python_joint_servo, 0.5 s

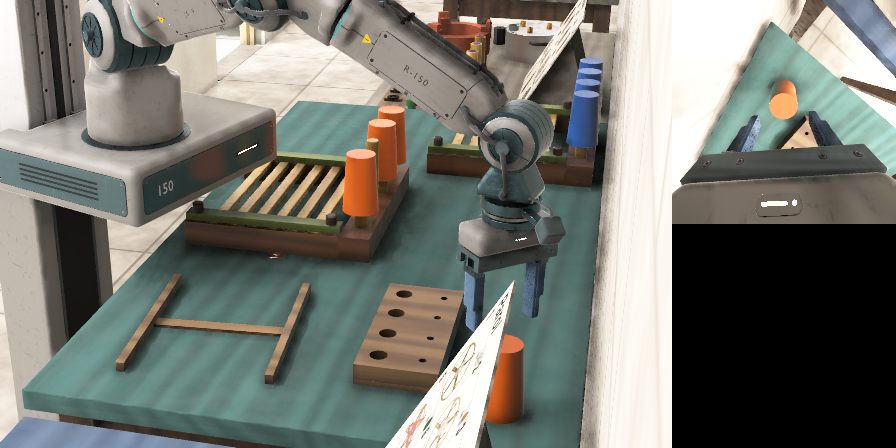R joints 21 66 27 60 -28 61 37, 722 -100 914, -1 0 -100, -52 -86 0, 70. Torso joints 601. Base. Camera 1192 -1211 1542, -49 77 -40, 84 54 0
arm.servo_j([0.371, 1.145, 0.478, 1.040, -0.497, 1.070, 0.643])
arm.gripper.move(0.070)
torso.move(0.601)
base.move(0.000, 0.000, 0.000)

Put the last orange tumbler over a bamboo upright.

arm.servo_j([0.361, 1.191, 0.468, 0.986, -0.501, 1.067, 0.628])
